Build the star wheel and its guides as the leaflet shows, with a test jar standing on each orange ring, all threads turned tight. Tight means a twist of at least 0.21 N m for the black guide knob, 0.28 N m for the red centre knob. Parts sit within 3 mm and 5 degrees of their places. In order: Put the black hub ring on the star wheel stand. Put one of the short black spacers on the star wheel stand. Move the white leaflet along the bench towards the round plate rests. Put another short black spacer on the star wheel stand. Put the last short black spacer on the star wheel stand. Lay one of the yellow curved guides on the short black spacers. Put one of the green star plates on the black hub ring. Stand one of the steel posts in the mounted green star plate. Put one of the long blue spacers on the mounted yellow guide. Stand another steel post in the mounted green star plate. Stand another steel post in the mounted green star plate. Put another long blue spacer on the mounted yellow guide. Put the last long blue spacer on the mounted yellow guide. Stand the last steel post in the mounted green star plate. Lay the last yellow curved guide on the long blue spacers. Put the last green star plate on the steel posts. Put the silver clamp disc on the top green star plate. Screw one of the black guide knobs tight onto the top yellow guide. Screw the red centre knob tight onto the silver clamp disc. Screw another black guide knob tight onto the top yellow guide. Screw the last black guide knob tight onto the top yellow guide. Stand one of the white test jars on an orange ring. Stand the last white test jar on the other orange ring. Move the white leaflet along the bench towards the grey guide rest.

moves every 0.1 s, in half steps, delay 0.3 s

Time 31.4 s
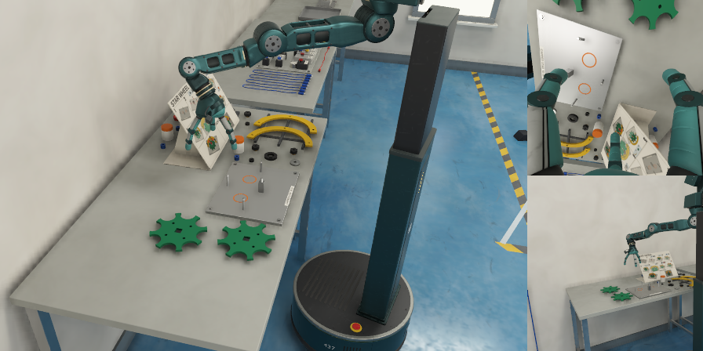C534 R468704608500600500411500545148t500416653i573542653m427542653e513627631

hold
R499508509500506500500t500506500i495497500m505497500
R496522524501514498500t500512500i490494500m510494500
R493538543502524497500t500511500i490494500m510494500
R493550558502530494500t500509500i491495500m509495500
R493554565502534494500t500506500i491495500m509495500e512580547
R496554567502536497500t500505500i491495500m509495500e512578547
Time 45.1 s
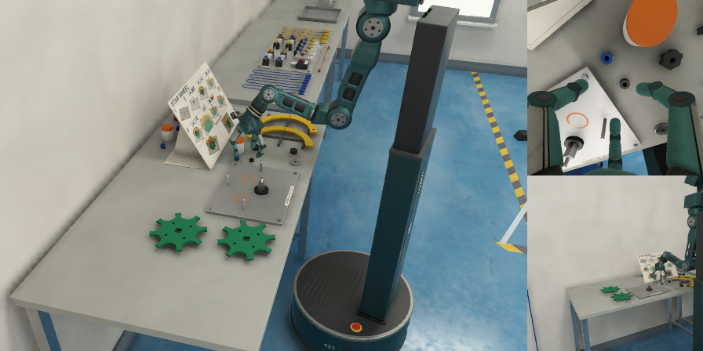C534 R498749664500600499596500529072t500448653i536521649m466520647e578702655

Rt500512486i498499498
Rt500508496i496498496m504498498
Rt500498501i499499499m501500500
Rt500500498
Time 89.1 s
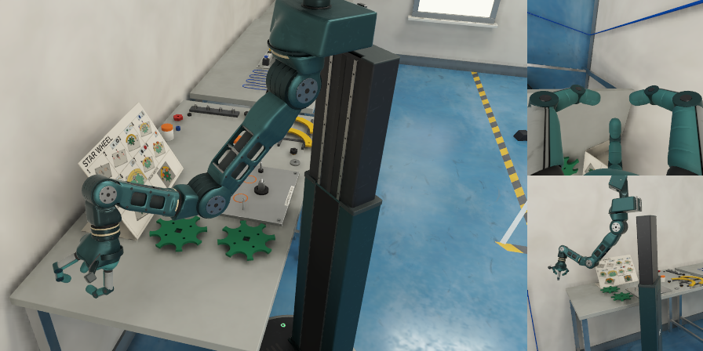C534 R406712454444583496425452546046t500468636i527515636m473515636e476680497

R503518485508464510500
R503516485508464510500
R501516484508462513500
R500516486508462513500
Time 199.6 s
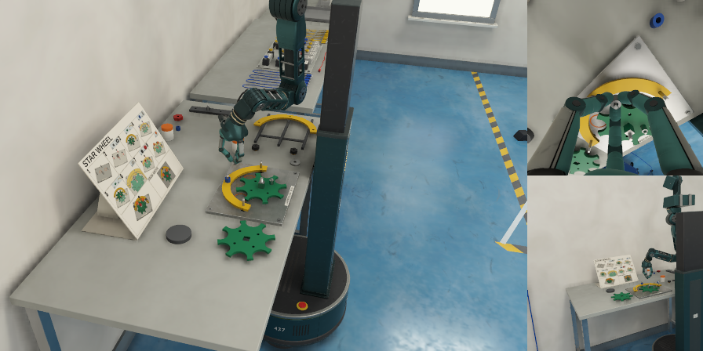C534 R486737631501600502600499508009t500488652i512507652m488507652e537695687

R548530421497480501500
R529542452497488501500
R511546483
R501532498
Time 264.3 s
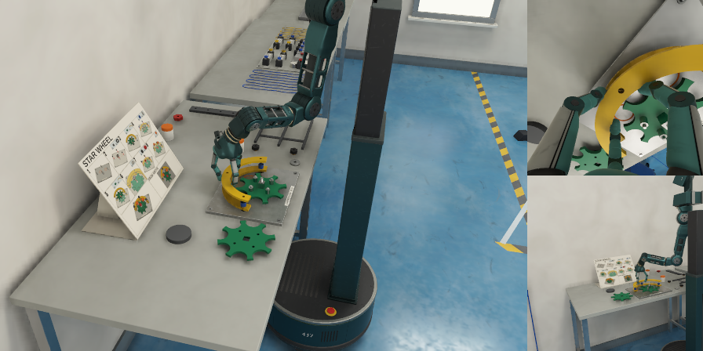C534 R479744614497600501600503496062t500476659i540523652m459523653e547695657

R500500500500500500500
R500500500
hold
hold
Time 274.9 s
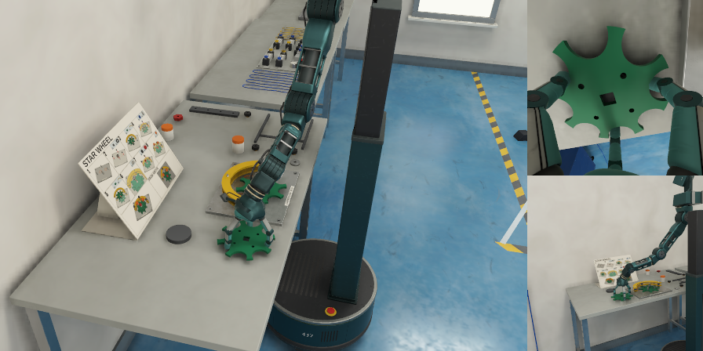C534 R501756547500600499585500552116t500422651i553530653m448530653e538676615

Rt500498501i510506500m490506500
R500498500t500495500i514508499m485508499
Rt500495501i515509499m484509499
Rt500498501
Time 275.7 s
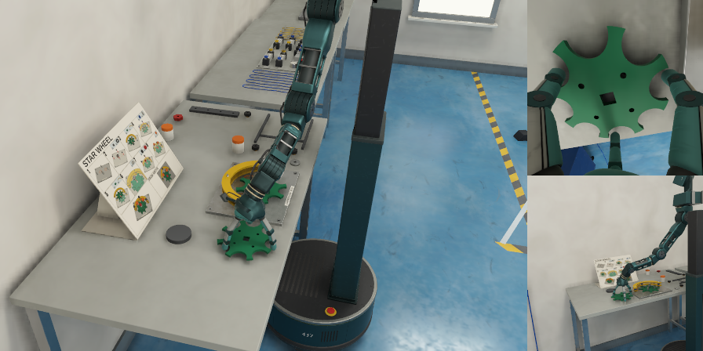C534 R501756547500600499585500552148t500415652i572542652m428542652e538676615

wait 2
R500494500
R500484500
R500476500
R500472500
R500470500
R500470500
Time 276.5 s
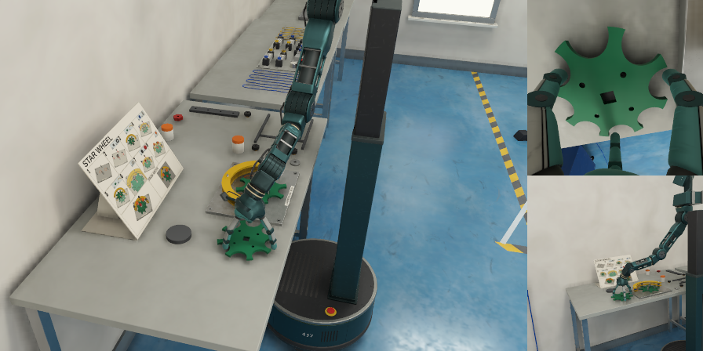C534 R501754547500600499585500552148t500416652i572542652m428542652e538677616

R500472500
R500472500
R500472500
R502472501
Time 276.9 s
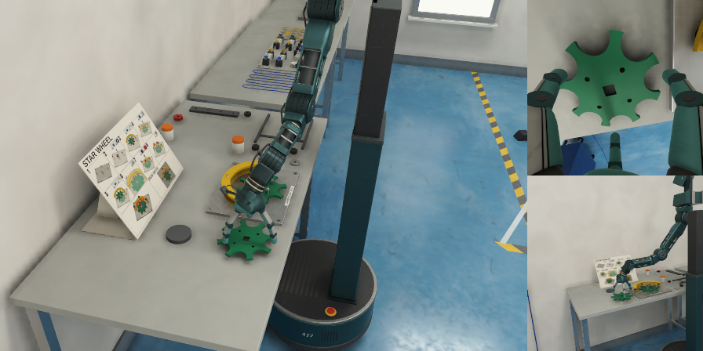C534 R501748547500600499585500552148t500416652i572542652m428542652e539678618

R502478501
R500488500
hold
hold
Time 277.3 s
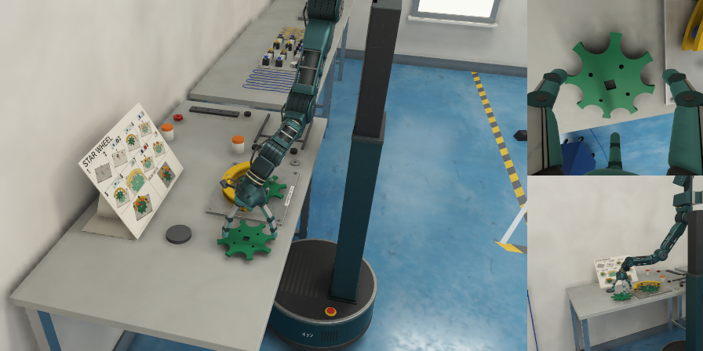C534 R501742547500600499585500552148t500416652i572542652m428542652e540679618

hold
R497524501
R497548501
R499556502
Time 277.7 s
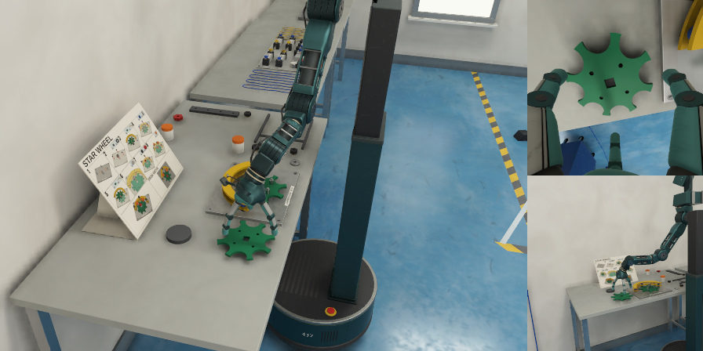C534 R501741547500600499585500552148t500416652i572542652m428542652e540679619

R500550500500500500500
R500544500
R500534500
R500518500
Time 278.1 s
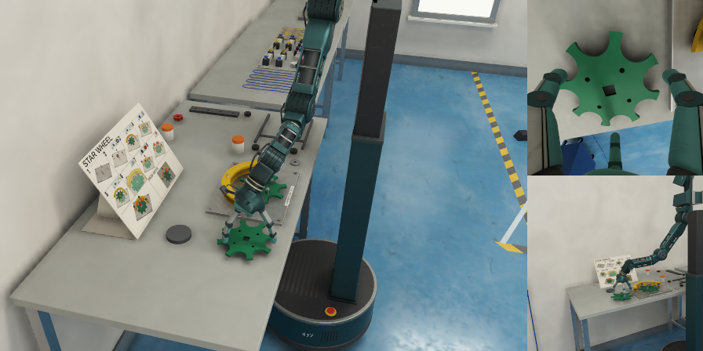C534 R501750547500600500585500552148t500416652i572542652m428542652e539678617

hold
R500500500
hold
Rt500503500i497499500m503498500
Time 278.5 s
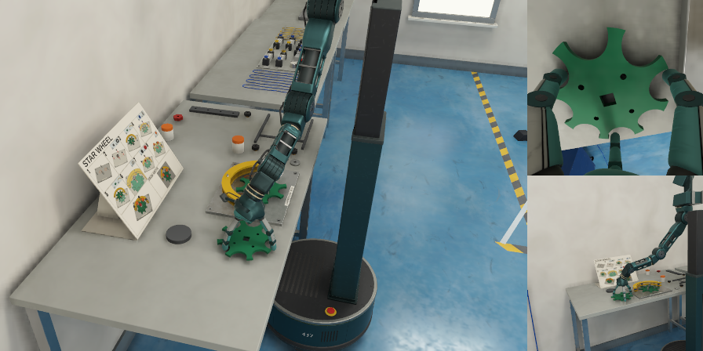C534 R501756547500600500585500552148t500416652i572542652m428542652e538676615

Rt500506500i496497500m505497500
Ri496498500
Rt500504500i496498500m504498500
Rt500503500i496498500m504498500
Rt500503500i496498500m504498500
Rt500503500i496498500m504498500
Rt500503500i496498500m504498500
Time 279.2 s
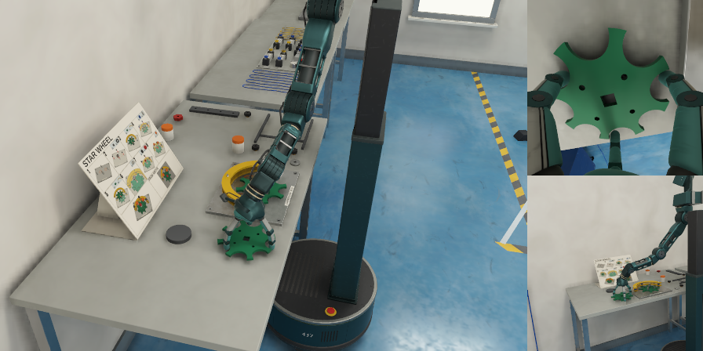C534 R501756547500600500585500552139t500422652i567539653m433539653e538676615

Rt500503500i496498500m504498500
Rt500499500i496498500m504498500
Ri496498500m499500500
Ri496498500
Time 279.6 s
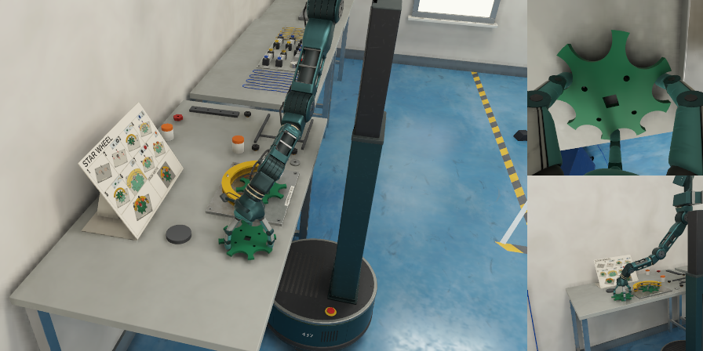C534 R501756547500600500585500552127t500426652i561535653m439535653e538676615

Rt500503500i499500500m501499500
Rt500519502i482490501m521488501
Rt500534501i463478497m540477496
Rt500545498i450471489m550471489
Rt500546497i453472489m546473489
Rt500548497i456473489m544474490
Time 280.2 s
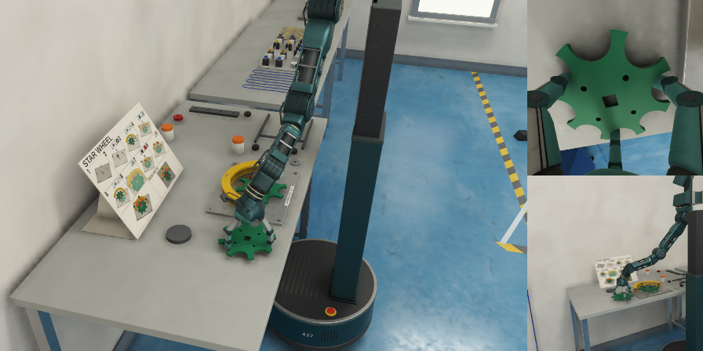C534 R501756547500600500585500552119t500426652i556532653m444533653e538676615

Rt500547498i458474489m542475490
Ri458473489m542474490
Ri458473489m541474490
R500498500i459472489m541473490
R501482503i459472489m541473490
R501464506i460471489m540472490
R508454517502500501500i460471489m540472490
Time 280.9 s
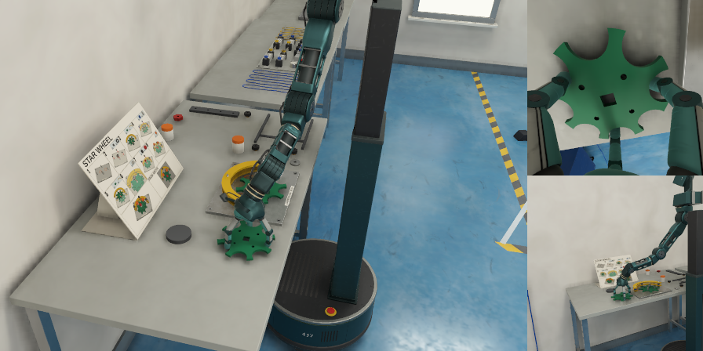C534 R501756547500600500585500552115t500424652i552530654m447530653e538676615

R512452532i460470489m540471490
R517454550503502499500i461470489m540471490
R519456565503502499500i461469489m539470490
R520462578i461469489m539470490
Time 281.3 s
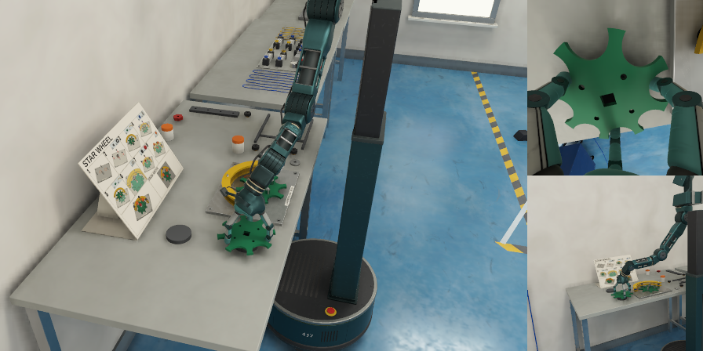C534 R501750549500600500585500552115t500424652i552530654m447530653e540679619

R519468590503500499500i462469489m538470490
R517474598i462468489m538470490
R513480603500500500500i462468489m538470490
R511486606i463468489m537470490
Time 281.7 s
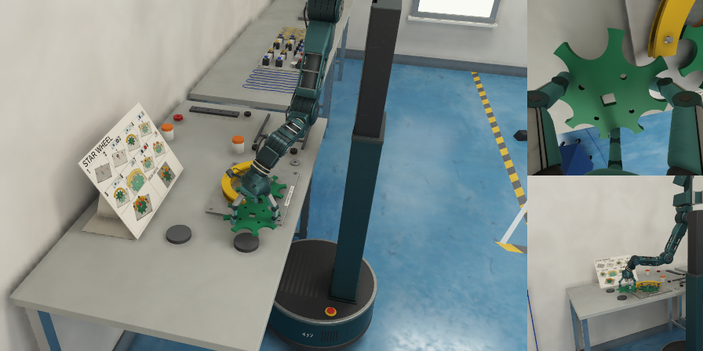C534 R505741562499600501586500552115t500424652i552530654m447530653e544688632

R509488605i463468490m537470491
R509490605500500500500i463468490m536470491
R509494605498498499500i464467490m536469491
R508502599i464467490m536469491
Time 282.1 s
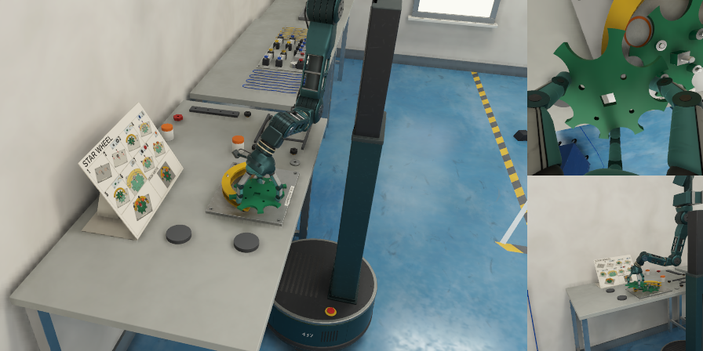C534 R508737583500600501586500552115t500424652i552530654m447530653e550695650

R508508589i464467490m535469491
R505520564i465467490m535469491
R504528537500500500500i465467490m534469491
R502520516i465467490m534469492
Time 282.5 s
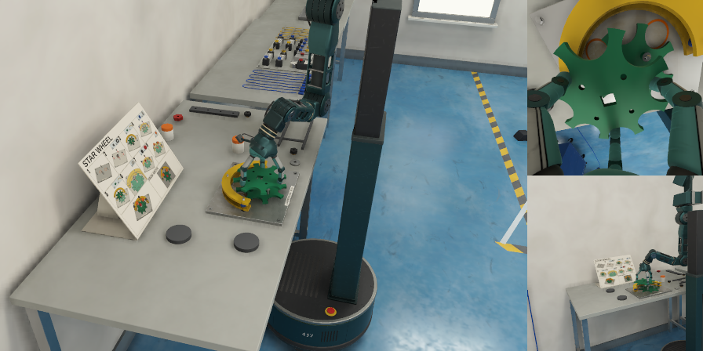C534 R510735605500600500585500552115t500424652i552530654m447530653e559697668

R499508504i466466490m534469492
Rt500548498i466466490m533469492
Ri466466490m533468492
R500500500i467466490m532468492
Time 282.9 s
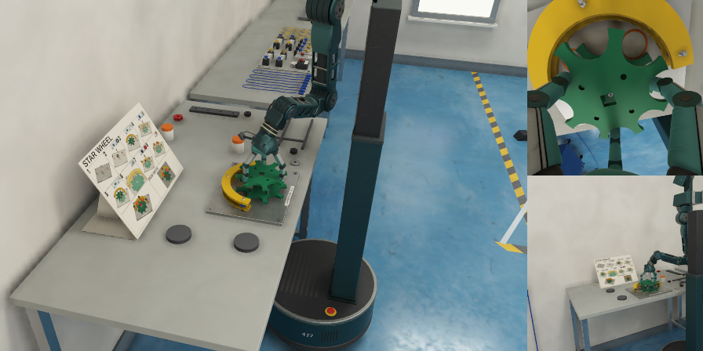C534 R511740614500600500585500552115t500424652i552530653m447530653e564696676

R502506501500498500500i467466490m532468492
R503514502i467465490m532468492
R503516502i468465490m531468492
R502516501i468465490m531468492
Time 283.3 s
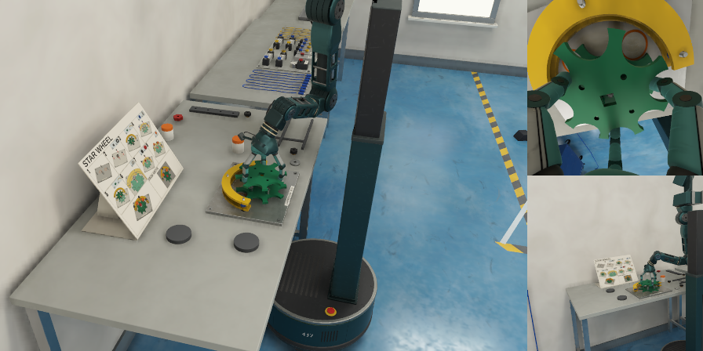C534 R511740614500600500585500552115t500424652i552530653m447530653e564696676

R500516500i468465490m530468492
R500516500i469465490m530468492
R500510500i469464490m530468492
Ri469464490m529467492
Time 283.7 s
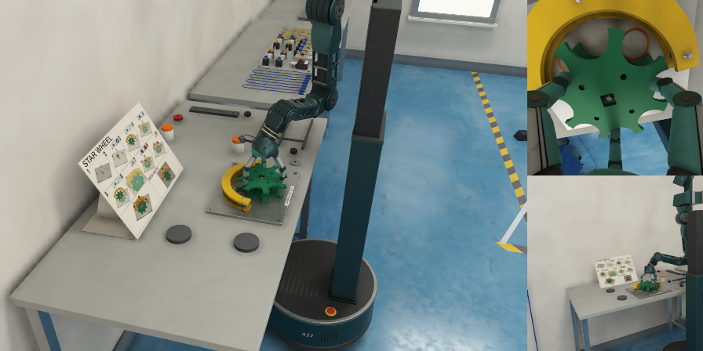C534 R512743614500600500585500553115t500424652i552530653m447530653e565696677

Ri470464491m529467493
Ri470464491m528467493
Ri470464491m528467493
R500500500499500502500i470464491m528467493
R500502500499502502500i470464491m528466492
R500506500i470465491m527466492
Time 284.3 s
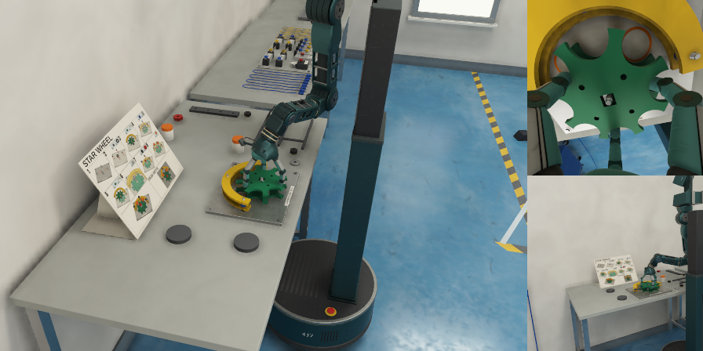C534 R512746614500600500585500553115t500424652i552530653m447530653e565696677

R500508500i471465491m527466492
R502510501i471465491m527465492
R502510501i471465492m527465493
Ri470465492m527465493
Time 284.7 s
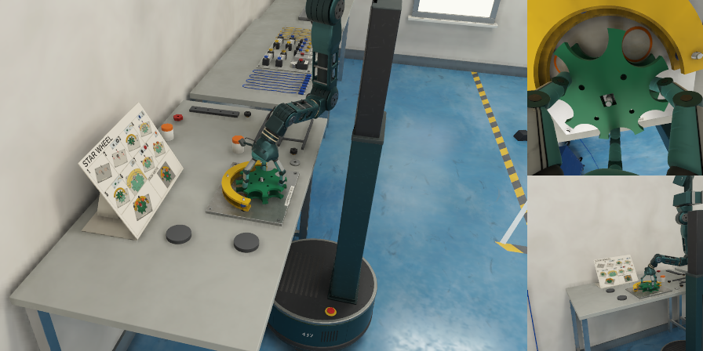C534 R512746614499600499585501552115t500424652i552530653m447530653e565696677

Ri471465492m527465493
R500500500i470465492m527465493
Ri470465492m527465493
Rt500537501i473475495m524475496
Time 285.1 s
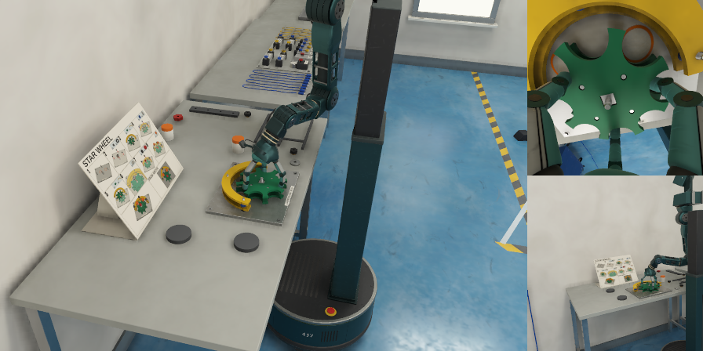C534 R512748614499600499585501552115t500424652i552530653m447531653e566695678

Rt500512502i492491500m507492500
Rt500499500i501500500m499500500
Rt500499500i501501500
Rt500499500i501501500m499501500
Rt500499500i501501500m498501500
Rt500497500i506503500m494504500
Rt500496500i513507500m488507500
Rt500500501i511506500m490506500
Rt500504501
Rt500505501m499501500
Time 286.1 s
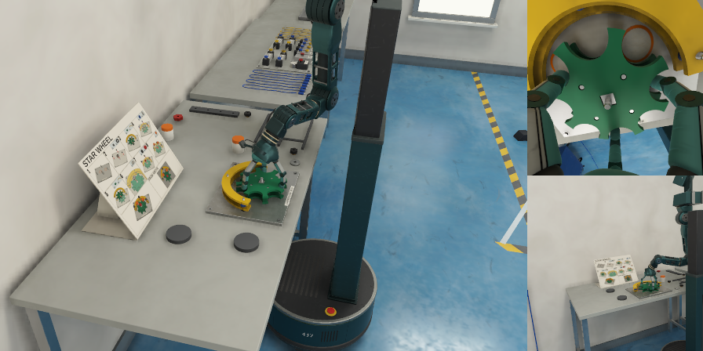C534 R512748614499600499585501552127t500419651i558533653m441534653e566695678

hold
Rt500502500
hold
Rt500502500
hold
R500496500
R500480500
R500464500t500502501
R500456500
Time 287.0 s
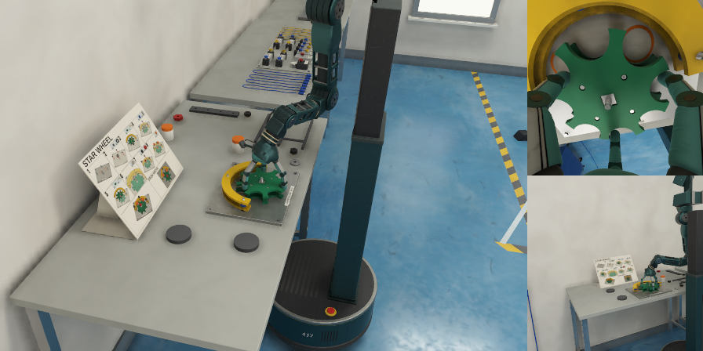C534 R512748614499600499585501552138t500422652i567539653m433538653e566695678

R500460500t500500501
R500474500t500499500
hold
hold
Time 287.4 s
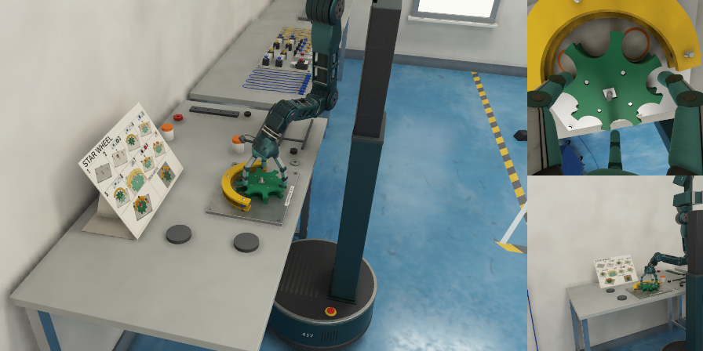C534 R512742614499600499585501552137t500424653i567539653m433538653e565696677

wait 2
Rt500498500i502501500m498501500
Rt500495500i504502500m496502500
Rt500493500i505503500m494503500
Ri504502500
hold
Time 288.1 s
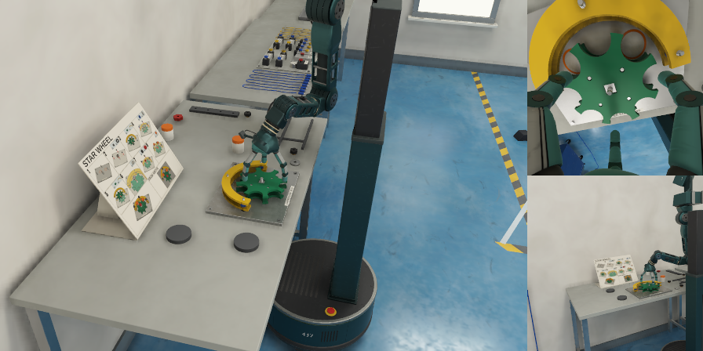C534 R512739614499600499585501552142t500421653i569540653m431540653e565696676

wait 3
R517498518499508502500t500506500i495497500m505497500
R537496539499516502500t500511500i490494500m510494500
R557496559499524502500t500511499m510494499
R566498571499528502500t500509499i491495499m509495499
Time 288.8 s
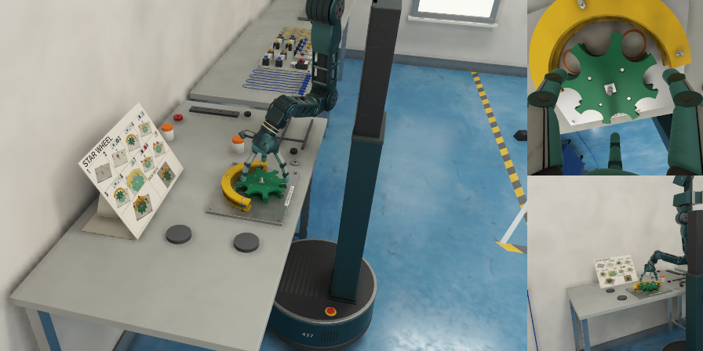C534 R512739615499600499585501552148t500416653i573542653m427542653e565696676

R567504576499530502500t500506500i491495500m509495500
R560508576499530502500t500505500i491495499m511494500
R553512576500530500500t500505500i490494500m511494500
R547514574501530498500t500507500i490494500m510494500
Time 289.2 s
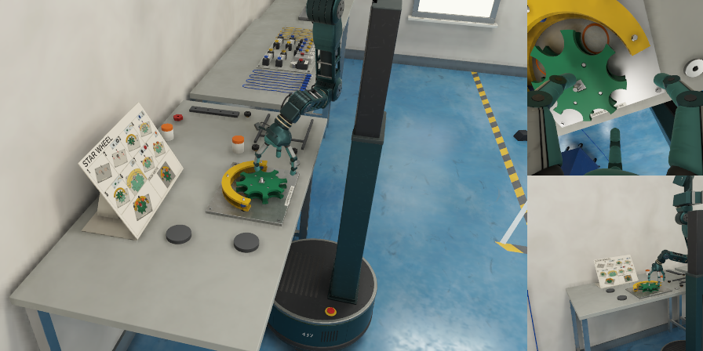C534 R524738627497600498593503536123t500430652i560535653m440535652e570692690

R540516573501530496500t500508500i489494500m511494500
R536516572501530496500t500509500i490494500m511494500
R530520570499530497500t500509500i490494497m510494496
R523524566501528498500t500509500i490494492m510494490
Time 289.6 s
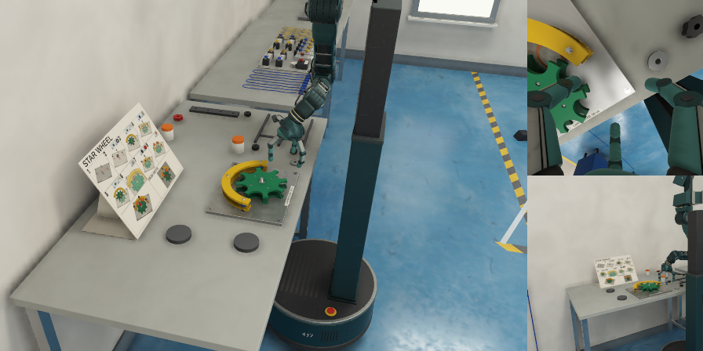C534 R535741643497600499599503515099t500437653i549528653m453527652e568684710

R518530560502524497500t500508500i490494488m510494486
R512534551502522497500t500510498i495497493m504498493
R507538536502516497500t500512492i496498493m503498494
R504538519501510498500t500512489m501499498
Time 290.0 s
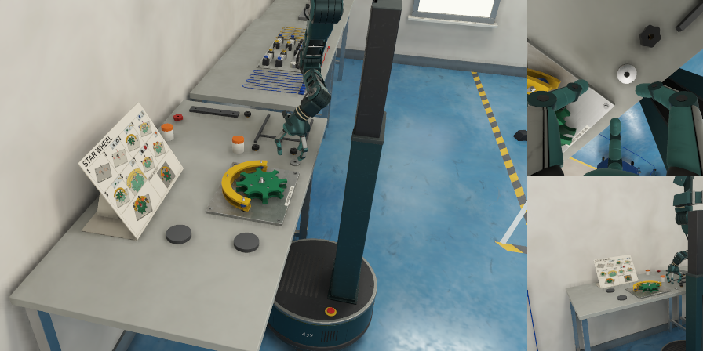C534 R540745658498600499600502494070t500448653i535520647m467519646e554677721

R504526508t500507492
Rt500504494
Rt500503496
Rt500503501i495497498m504497498
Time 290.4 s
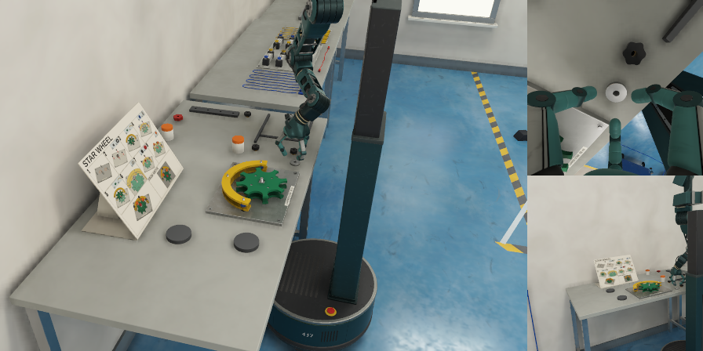C534 R541753665500600500599500484053t500463644i529517639m471517638e544674723

R500500500t500499502i499500500m500500499
Rt500501499i499500500m500500499
Rt500500497i502501501m498501501
R503500499t500501497
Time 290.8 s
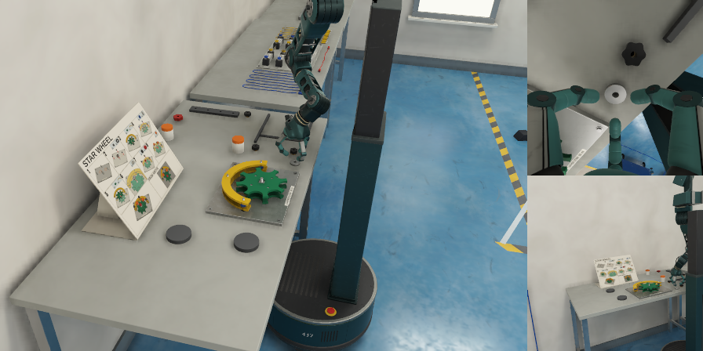C534 R541753665500600500599500484047t500467641i527516637m473516637e542674722

hold
hold
hold
R500500500
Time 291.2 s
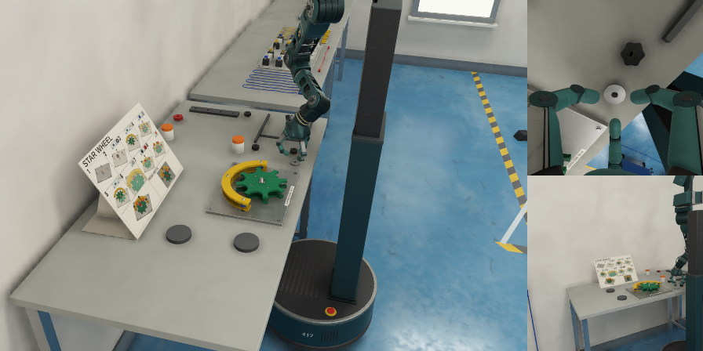C534 R542753665500600500599500485049t500467638i528516638m472516638e541674722

R500512500t500501499i499499499m502499499
R499532502t500504499i495497498m505497498
R500542500t500501499i499499499m502499499
R500540500t500504498i495497497m505497497
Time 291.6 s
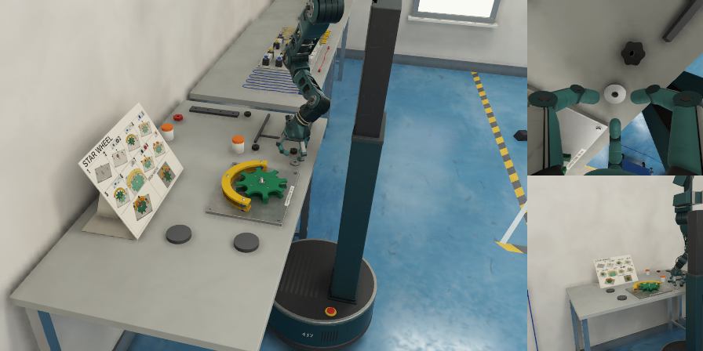C534 R542753665500600500599500484049t500467638i528516638m471517638e540675721

R500526500t500499500i502501500m498501500
R500512500t500498500
hold
Rt500499500
